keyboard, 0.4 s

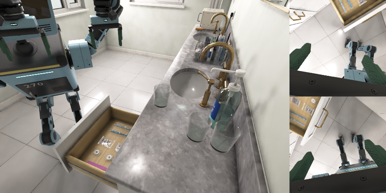R -411 221 529, 0 100 0, -92 0 -39, 110. L -168 239 707, 0 100 0, -92 0 -39, 110. Camera 674, 1 61 79, 100 -2 0

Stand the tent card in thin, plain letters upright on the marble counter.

L> d7 f3 w4 q1
